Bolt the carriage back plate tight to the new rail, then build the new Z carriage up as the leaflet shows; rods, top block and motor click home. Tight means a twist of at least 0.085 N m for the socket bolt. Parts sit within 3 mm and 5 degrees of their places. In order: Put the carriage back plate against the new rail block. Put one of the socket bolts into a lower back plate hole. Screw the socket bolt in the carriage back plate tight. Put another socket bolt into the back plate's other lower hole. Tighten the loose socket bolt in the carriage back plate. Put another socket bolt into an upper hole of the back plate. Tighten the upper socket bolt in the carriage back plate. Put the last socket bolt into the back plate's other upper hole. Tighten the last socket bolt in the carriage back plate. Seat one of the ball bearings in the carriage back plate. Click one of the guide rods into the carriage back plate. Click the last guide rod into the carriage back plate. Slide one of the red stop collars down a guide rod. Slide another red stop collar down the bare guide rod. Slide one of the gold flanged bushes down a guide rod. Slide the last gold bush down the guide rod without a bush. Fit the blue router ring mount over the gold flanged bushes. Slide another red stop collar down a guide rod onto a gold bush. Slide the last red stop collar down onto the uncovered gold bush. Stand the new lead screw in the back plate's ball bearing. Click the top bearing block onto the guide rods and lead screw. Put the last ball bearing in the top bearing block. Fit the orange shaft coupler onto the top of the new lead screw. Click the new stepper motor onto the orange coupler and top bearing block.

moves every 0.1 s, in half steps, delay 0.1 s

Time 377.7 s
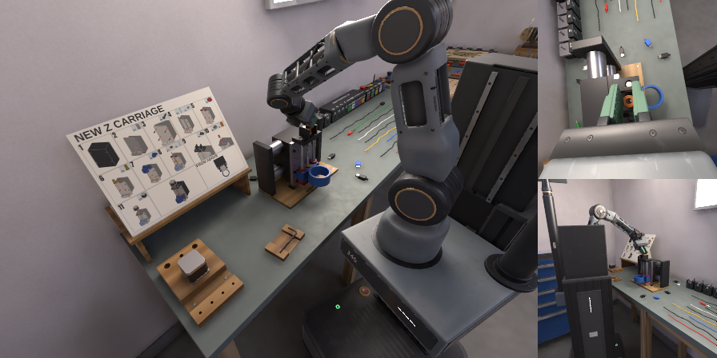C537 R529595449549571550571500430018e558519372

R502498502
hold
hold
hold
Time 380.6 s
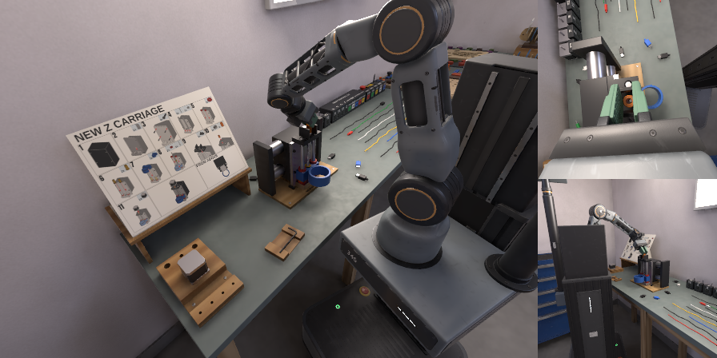C537 R529595449549571550571500430018e558519372

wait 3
R498504500
R498506500
R498510500
R500514500
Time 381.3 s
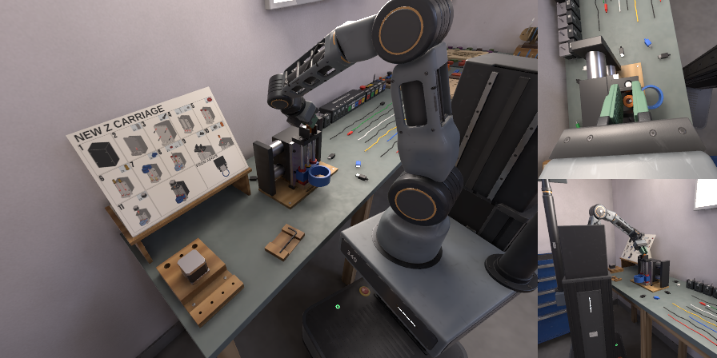C537 R529595449549571551571500430018e558519372

R500500500
hold
hold
hold
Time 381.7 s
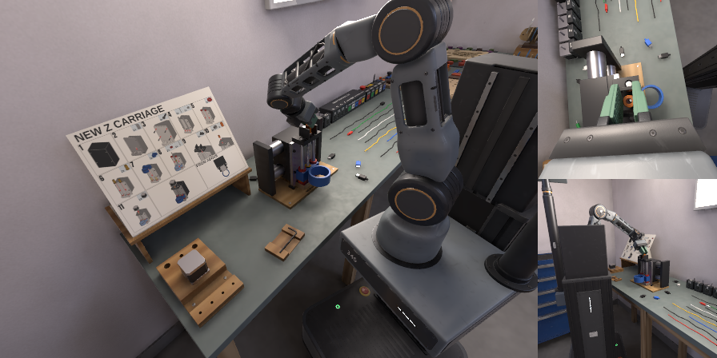C537 R529595449549571551571500430018e558519372

hold
hold
R500498500
R498498502
R498498500
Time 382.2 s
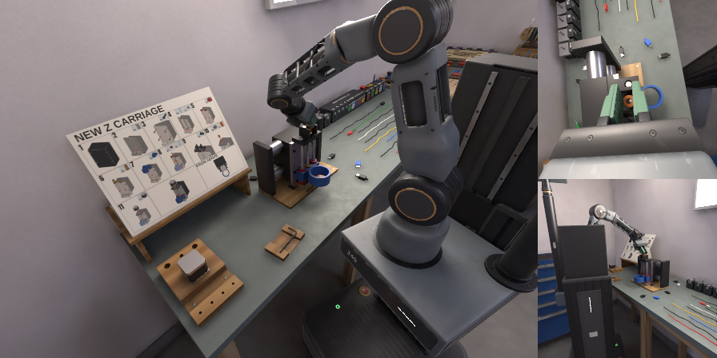C537 R529595449549571551571500430018e558519372

R498500500
R498500498
hold
hold
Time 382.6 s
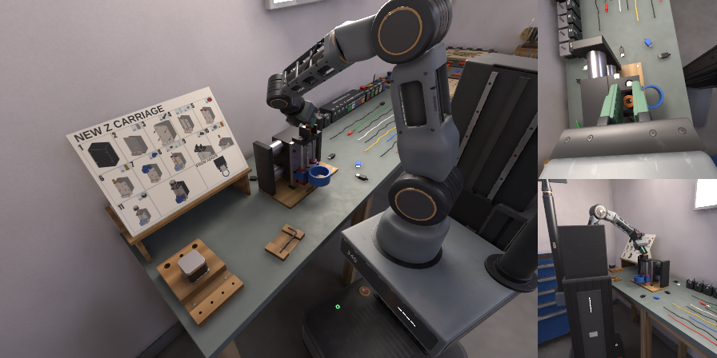C537 R528595449549571551571500430018e558519372

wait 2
R500502500
R502506502
R502510502
R502514500
R500500500
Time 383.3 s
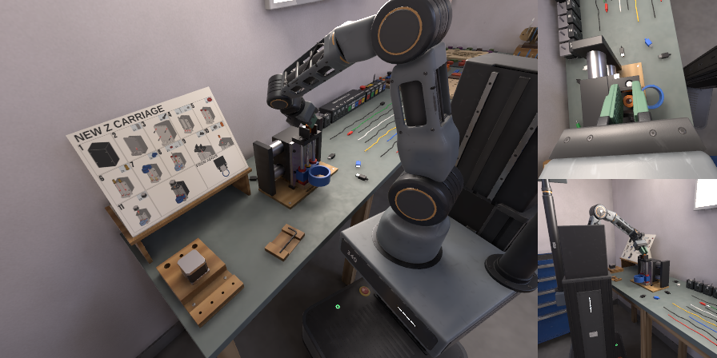C537 R529595449549571551571501430018e558519372

hold
hold
hold
hold
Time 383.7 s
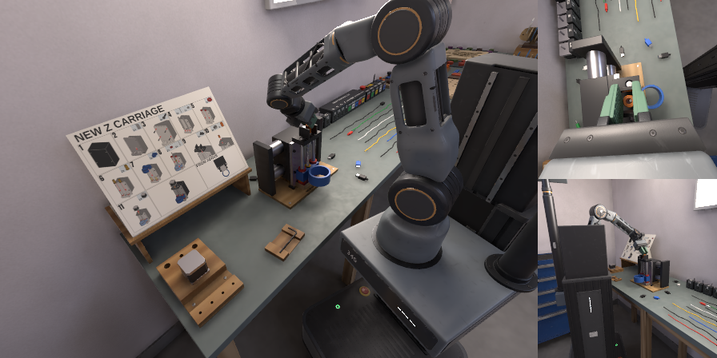C537 R529595449549571550571500430018e558519372

hold
R500498500
hold
R500498502
R500498502
hold
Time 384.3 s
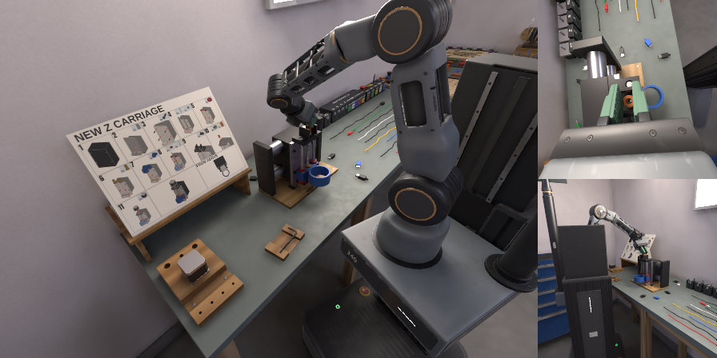C537 R529595449549571550571500430018e558519372

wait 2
R500502500
R500504500
R500506498
R500508498
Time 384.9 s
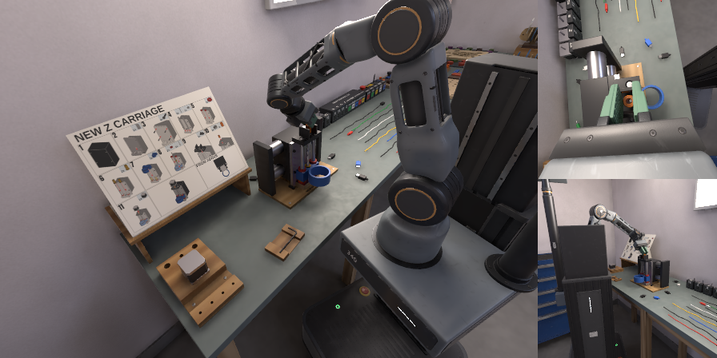C537 R529595449549571551571500430018e558519372

R502514498
R500500500
hold
hold
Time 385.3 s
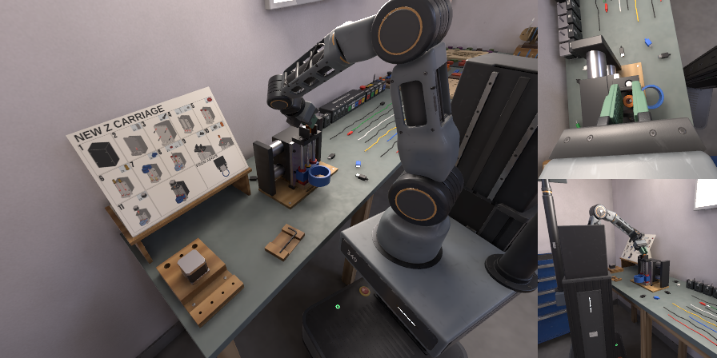C537 R528595449549571551572500430018e558519372

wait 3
R500500500
R500504500
R500508500
R502514500
R500500500
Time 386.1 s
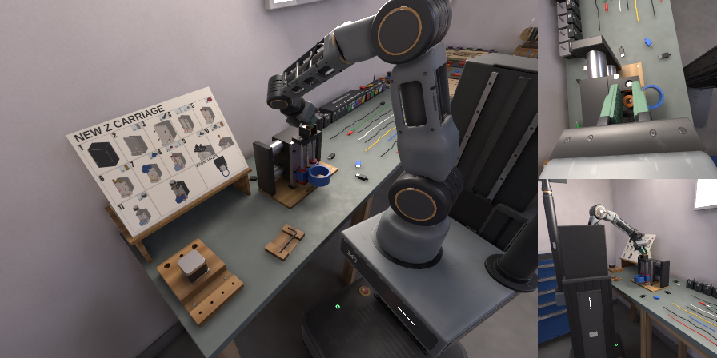C537 R529595449549571551571500430018e558519372

hold
R500500502
hold
hold
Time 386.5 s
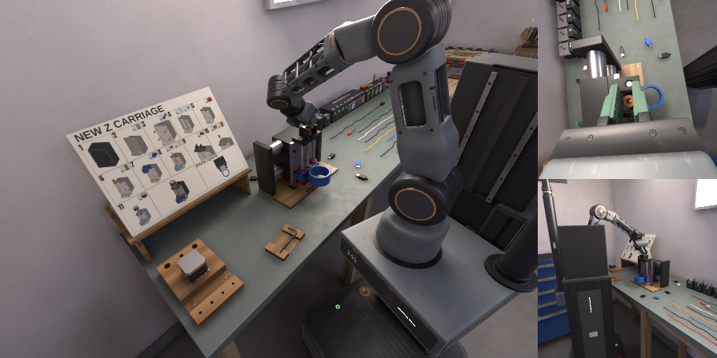C537 R529595449549571550571500430018e558519372

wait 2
R500504500
R500510500
R502514498
R500500500
R500500502
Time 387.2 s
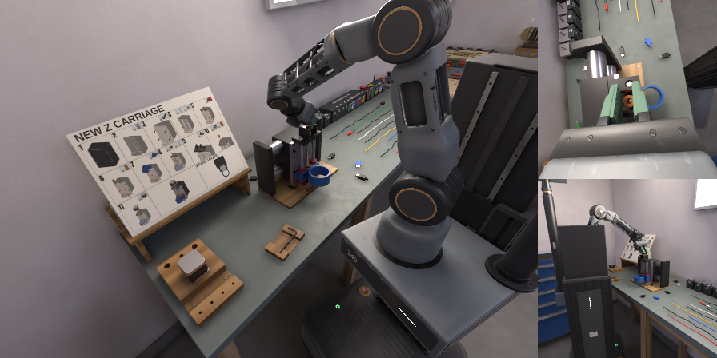C537 R529595449549571551571501430018e558519372

hold
hold
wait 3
R500506500
R500510498
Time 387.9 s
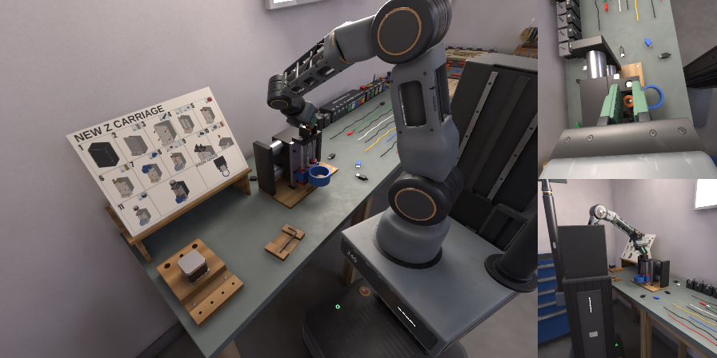C537 R529595449549571551571500430018e558519372

R500500500
hold
hold
hold
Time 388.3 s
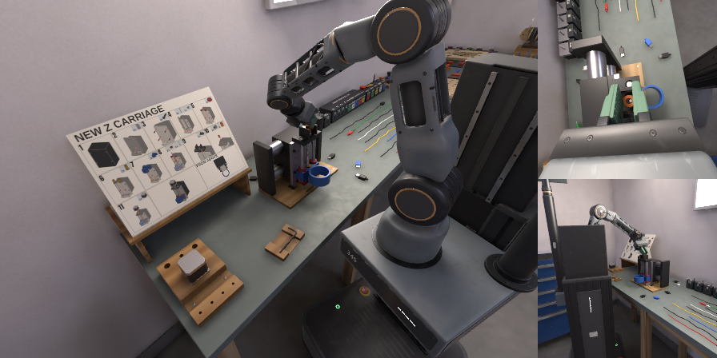C537 R529595449549571550571500430018e558519372

hold
hold
hold
R500500498
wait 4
R498498500
hold
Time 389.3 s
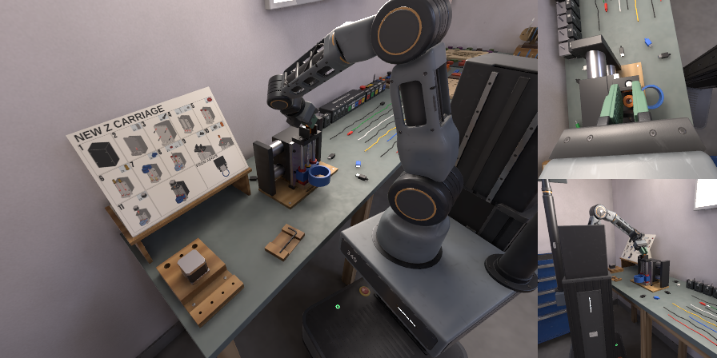C537 R529595449549571550571500430018e558519372

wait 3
R500502500
R500506500
R500508500
R500508500
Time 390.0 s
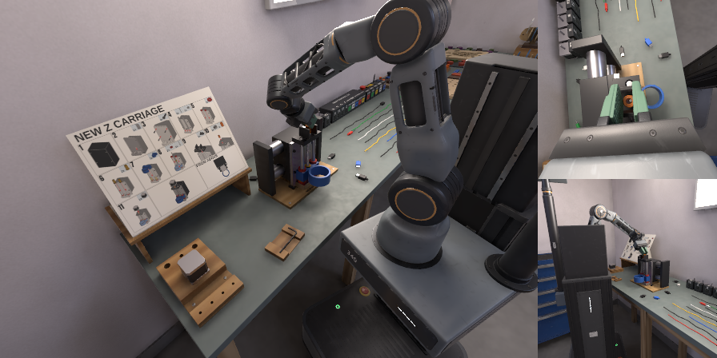C537 R528595449549571551571500430018e558519372

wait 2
R500506500
R500506502
hold
R504506499
R504506497
R500506498
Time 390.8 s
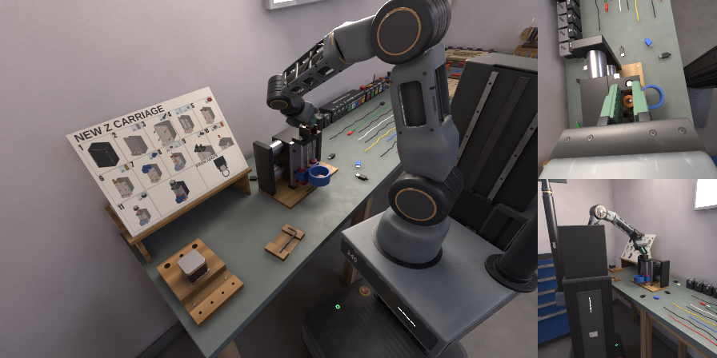C537 R529595449549571551571501430018e558519372

hold
R498506498
R498506500
R496506503
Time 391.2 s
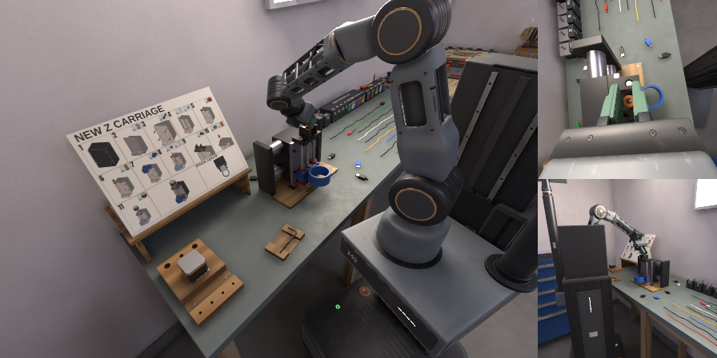C537 R528595449549570551571500430018e558519372

hold
R500506502
R501506504
R501506506
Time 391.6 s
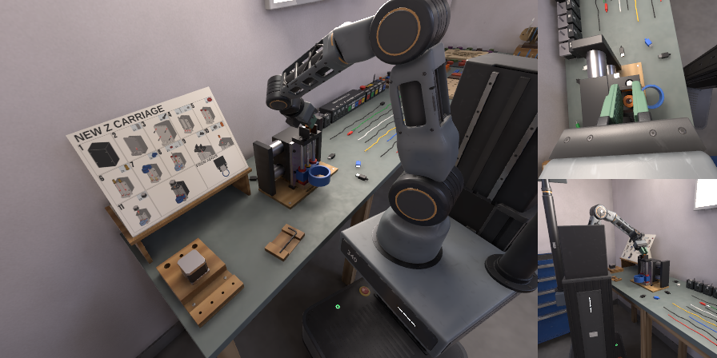C537 R528595449550571551571500430018e557519372

R501506504
R503506504
R505506503
hold
